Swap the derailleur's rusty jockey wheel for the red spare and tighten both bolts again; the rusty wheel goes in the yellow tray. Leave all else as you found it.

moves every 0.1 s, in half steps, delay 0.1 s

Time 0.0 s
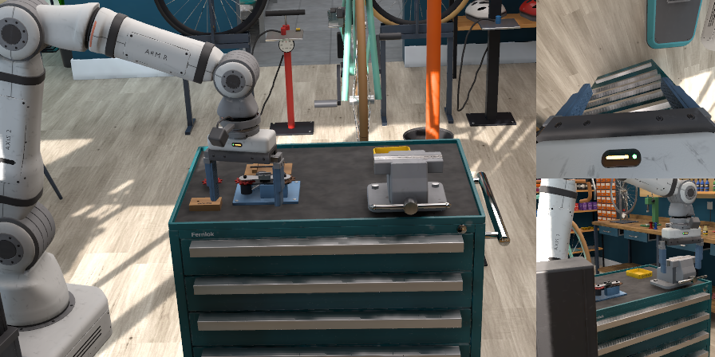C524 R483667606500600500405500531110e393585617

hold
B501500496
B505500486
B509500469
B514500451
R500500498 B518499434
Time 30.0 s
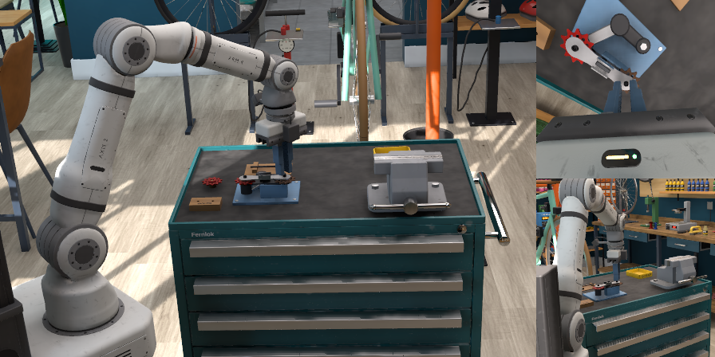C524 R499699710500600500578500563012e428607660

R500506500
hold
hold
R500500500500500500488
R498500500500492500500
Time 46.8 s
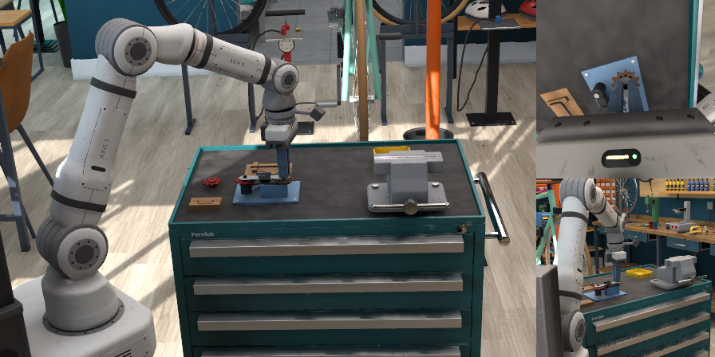C524 R499700711500600500484500401007e428607661

R500500500500414500500
R500500500500456500500
hold
hold
R500500500500500500510
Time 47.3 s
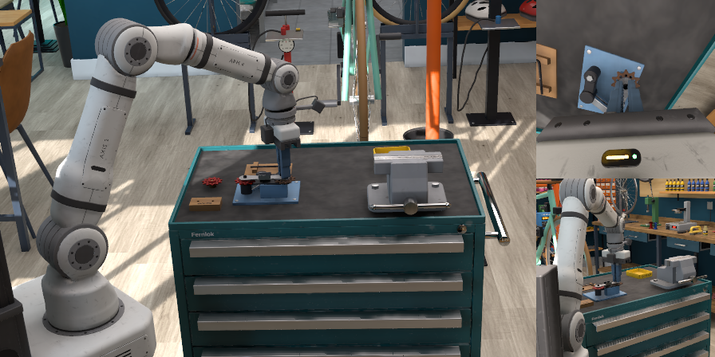C524 R499700711500600500533500406007e428607660

R500500500500500500506
hold
hold
R500500500500508500500
R500498500500544500500
R500498500500584500500
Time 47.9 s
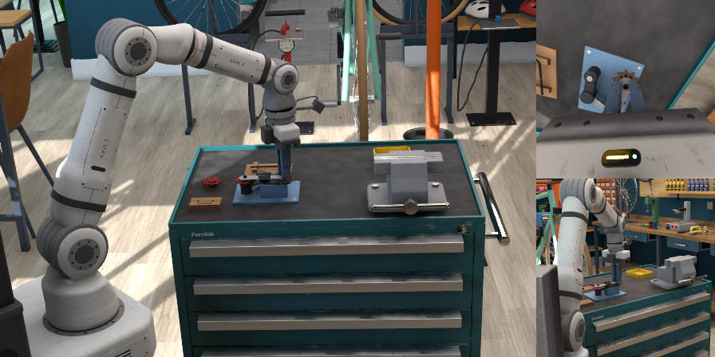C524 R499700711500600500531500405013e428607661

R500500498500606500500
R500500498500610500500
R500500500500610500500
R500500500500610500500
R498500500500610500500
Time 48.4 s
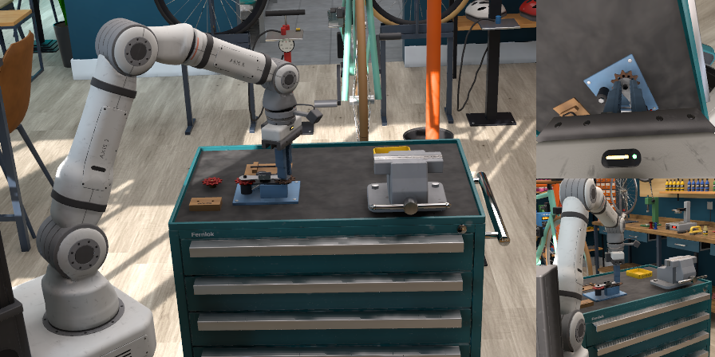C524 R499700710500600500446500416013e428607660

R498500500500612500500
R500498500500612500500
R500500500500610500500
R500500500500610500500
R500500500500610500500
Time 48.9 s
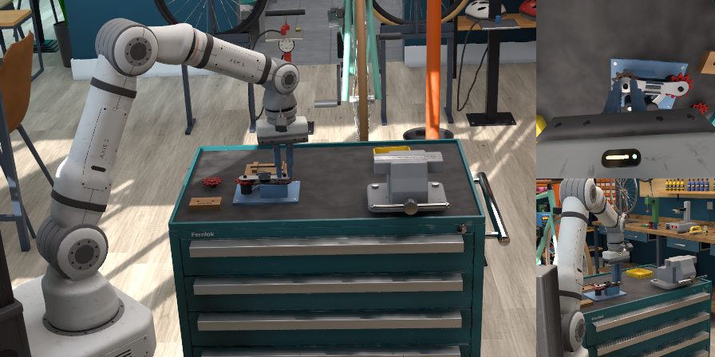C524 R499700711500600500400500502013e428607660

R500498500500610500500
R500500500500610500500
R500500500500610500500
R500500500500610500500
R500498500500610500500
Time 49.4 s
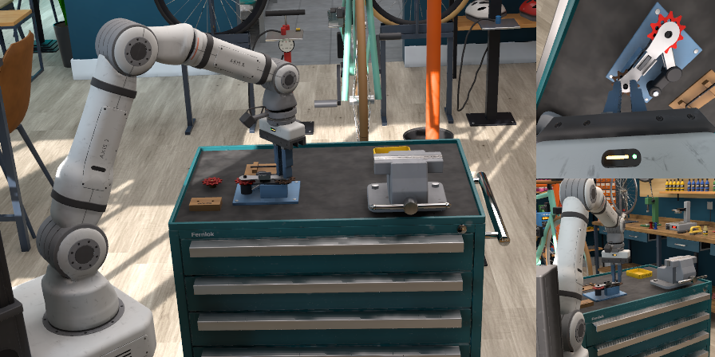C524 R499700711500600500448500585013e428607660

R500498500500610500500
R500500500500610500500
R500500498500610500500
R500500498500610500500
R500500500500612500500
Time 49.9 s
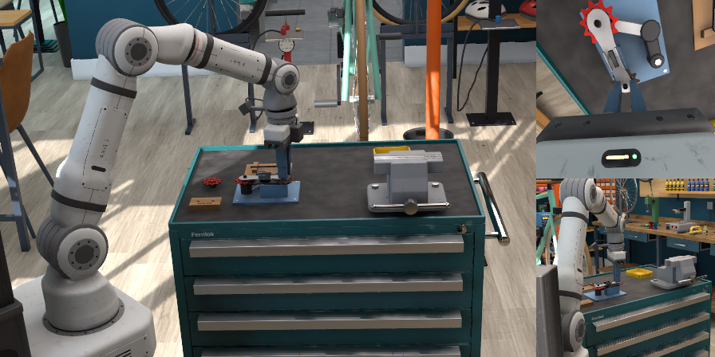C524 R499700711500600500544500590013e428607660

R500500500500612500500
R500500500500610500500
R498498500500610498500
R500500500500602500500
R500500500500566500500
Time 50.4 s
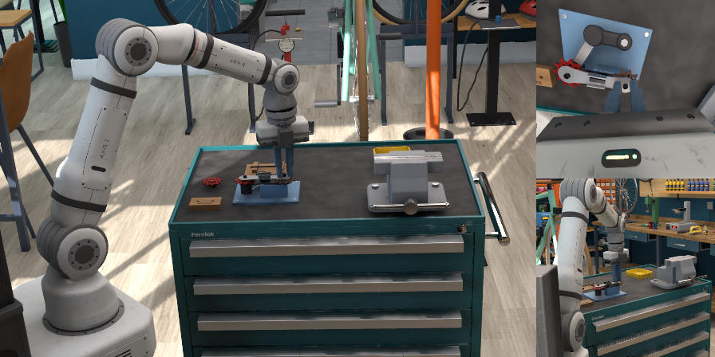C524 R499700711500600500599500510013e428607660

hold
hold
R498498500500500500500
hold
R500500500
R500500500500500500487
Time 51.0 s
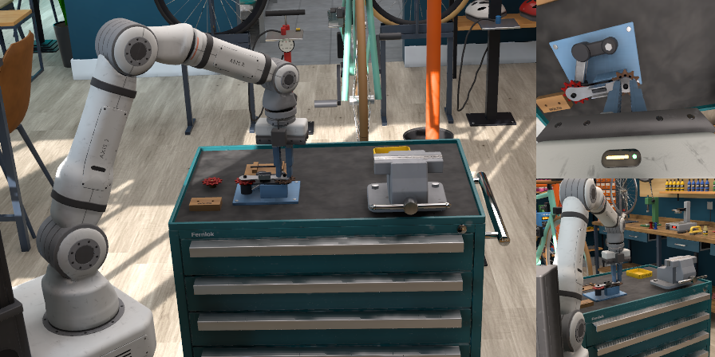C524 R499700711500600500598500481013e428607660

hold
hold
hold
R500500500500492500500
R500500500500454500500
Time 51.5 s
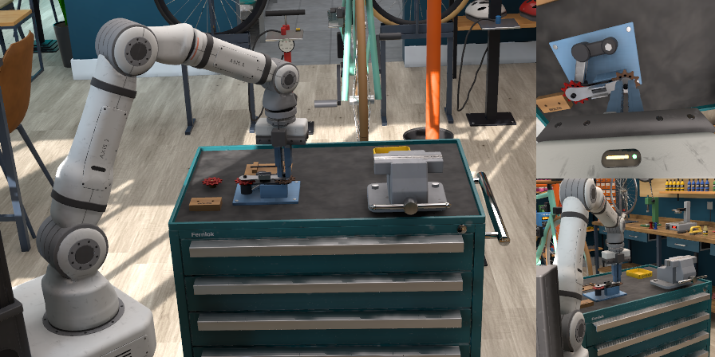C524 R499700711500600500598500482007e428607660

R500500500500414500500
R500500500500394500500
R500500500500390500500
R500500500500390500500
R500500500500390500500
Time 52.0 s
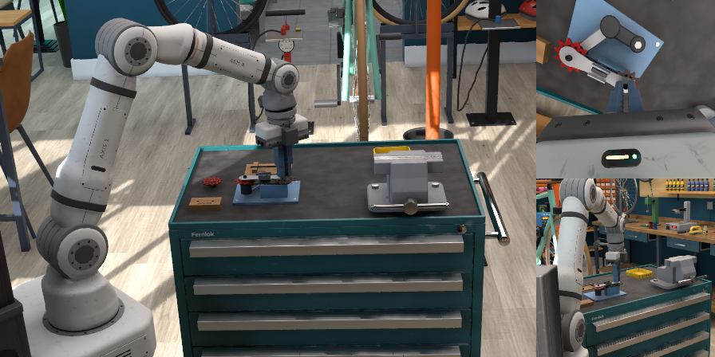C524 R499700711500600500581500559007e428607660

R500500500500390500500
R500500500500390500500
R500500500500390500500
R500500500500390500500
R500500500500390500500
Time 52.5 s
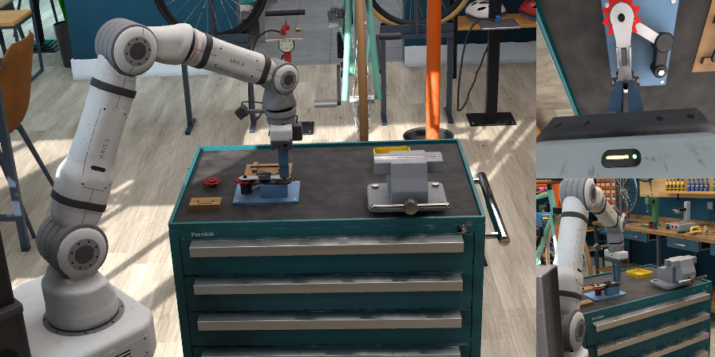C524 R499700711500600500494500600007e428607660

R500500500500390500500
R500500500498390500500
R500500500498390500500
R500500500500390500500
R500500500500390500500
